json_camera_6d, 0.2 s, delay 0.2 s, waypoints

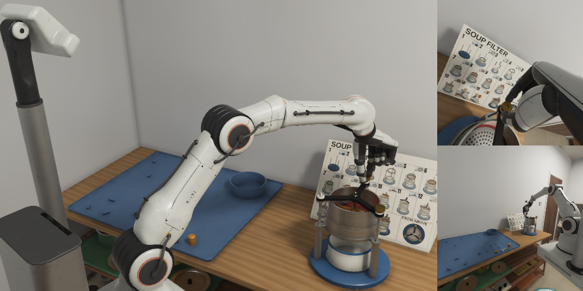R 466 92 1544, 5 90 42, 70 -33 63, 10, tips 19 44 177, 23 87 178, 10 64 99, -14 59 88, -31 58 79. Base. Camera 1036, -4 -90 -42
{"arm": {"position": [0.466, 0.092, 1.544], "rotation": [-0.712, -0.268, 0.649, 0.701, -0.333, 0.631], "gripper": 0.010, "thumb": [0.019, 0.044, 0.177], "index": [0.023, 0.087, 0.178], "middle": [0.010, 0.064, 0.099], "ring": [-0.014, 0.059, 0.088], "little": [-0.031, 0.058, 0.079]}, "base": [0.000, 0.000, 0.000]}

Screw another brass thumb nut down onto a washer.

{"arm": {"position": [0.465, 0.091, 1.543], "rotation": [-0.710, -0.271, 0.649, 0.703, -0.326, 0.632], "gripper": 0.017, "thumb": [0.017, 0.039, 0.176], "index": [0.026, 0.091, 0.177], "middle": [0.010, 0.064, 0.098], "ring": [-0.014, 0.059, 0.086], "little": [-0.031, 0.058, 0.079]}, "base": [0.000, -0.001, 0.000]}
